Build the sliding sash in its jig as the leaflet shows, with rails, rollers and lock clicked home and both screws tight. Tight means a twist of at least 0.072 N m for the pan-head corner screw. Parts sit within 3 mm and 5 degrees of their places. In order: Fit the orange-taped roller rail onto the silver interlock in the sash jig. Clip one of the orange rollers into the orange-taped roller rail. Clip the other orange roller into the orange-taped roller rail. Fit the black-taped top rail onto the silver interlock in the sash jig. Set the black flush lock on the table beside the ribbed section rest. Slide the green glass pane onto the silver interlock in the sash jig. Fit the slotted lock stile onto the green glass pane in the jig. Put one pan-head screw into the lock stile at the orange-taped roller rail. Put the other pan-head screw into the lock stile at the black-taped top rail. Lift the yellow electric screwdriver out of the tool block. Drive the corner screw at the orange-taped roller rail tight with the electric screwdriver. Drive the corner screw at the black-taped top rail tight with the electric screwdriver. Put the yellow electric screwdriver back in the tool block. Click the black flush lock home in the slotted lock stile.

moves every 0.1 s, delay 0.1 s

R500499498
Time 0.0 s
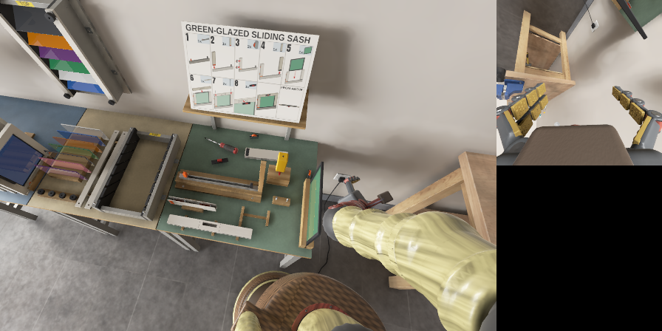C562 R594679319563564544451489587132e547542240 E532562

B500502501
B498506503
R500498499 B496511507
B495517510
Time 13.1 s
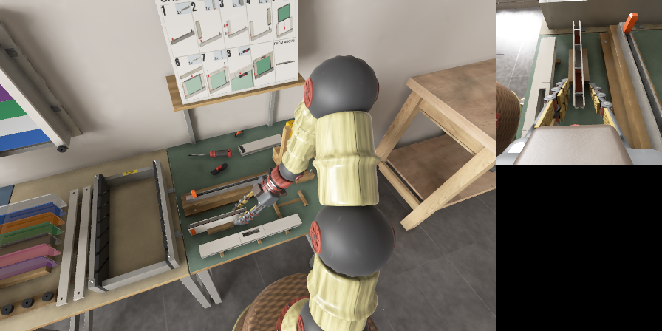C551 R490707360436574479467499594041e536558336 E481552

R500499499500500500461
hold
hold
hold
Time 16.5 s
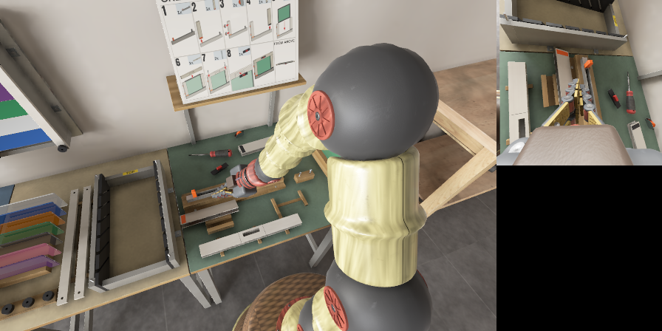C551 R472682367443580518480465591000e528536301 E481552

R493518493484496502540
R493517493484496501540
R493516493484496501540
R493514494484496500540
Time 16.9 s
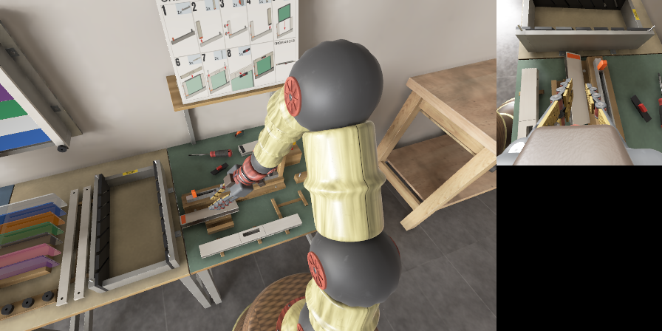C551 R469691364441580495475487596032e524543316 E481552

R494514495484496500540
R495512495485497500534
R496510495486497500500
R497506496490497499500
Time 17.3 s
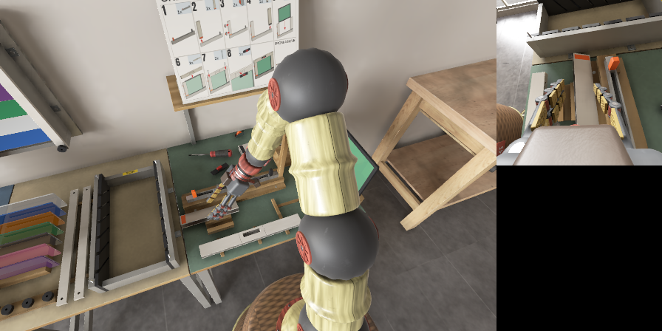C551 R466697362442577473470511595068e521551329 E481552

R498504497494498499500
R500501498497499500500
hold
hold
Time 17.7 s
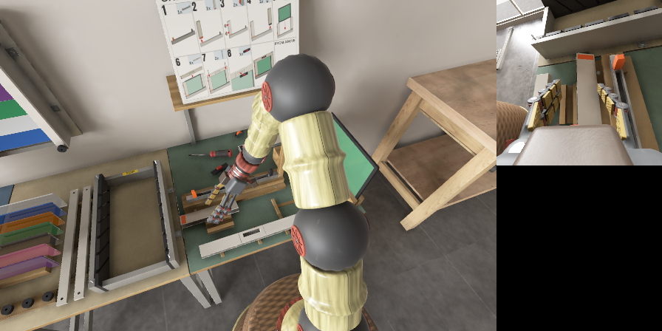C551 R465699361444574464467519592080e519556335 E481552

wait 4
R501497499
hold
hold
hold
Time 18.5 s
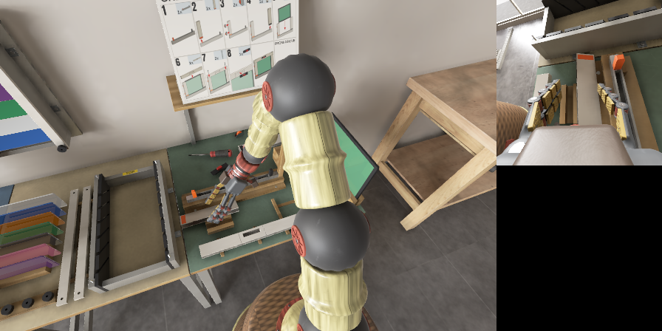C551 R465699361443574465467519593080e519556335 E481552

R501503500
R501508500
R501510500
R501508499500500499500
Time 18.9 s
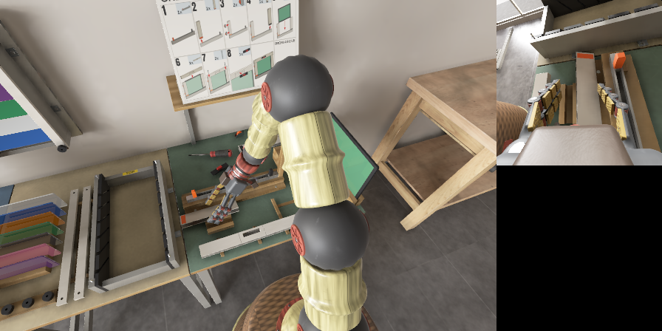C551 R465701361443574464467519592080e518558336 E481552

R504504496
R506500493
R508498492
R508499491
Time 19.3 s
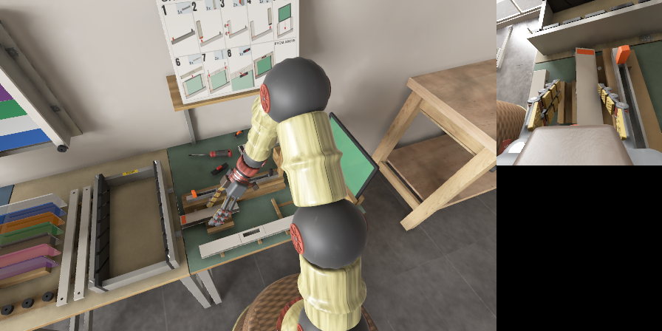C551 R466704360444575465467519592080e519559337 E481552

R507501493
R507503495500500500500
R507506494
R506508493
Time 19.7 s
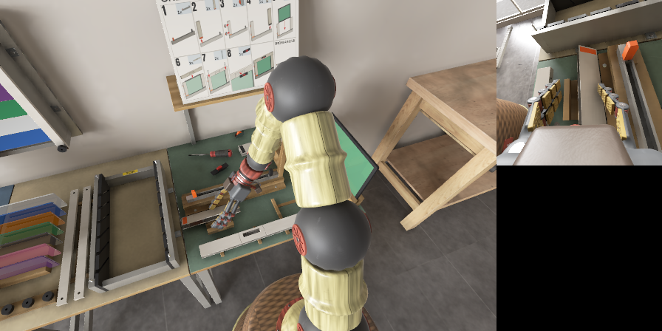C551 R469704358444575465467518593080e520558337 E481552

R506508492
R508508490
hold
R504507492
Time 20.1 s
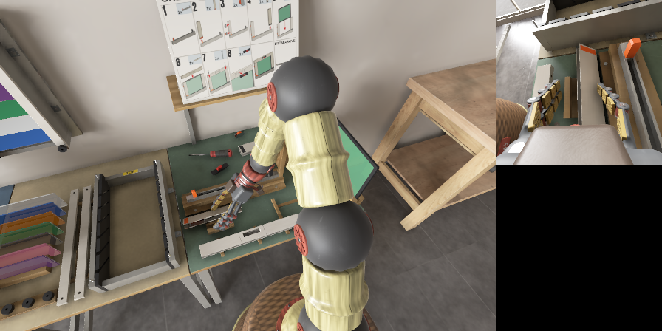C551 R470705357442575467467516593081e521558337 E481552

hold
hold
hold
hold
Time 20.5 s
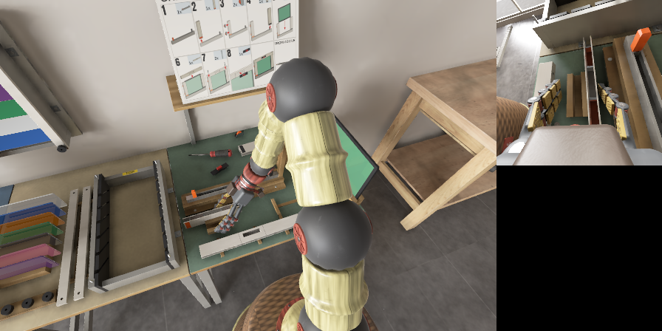C551 R471707355444575465467519593080e521559337 E481552

R503492504501500501500
R506487510502500501462
R511487514504500502500
R516491514505500503500
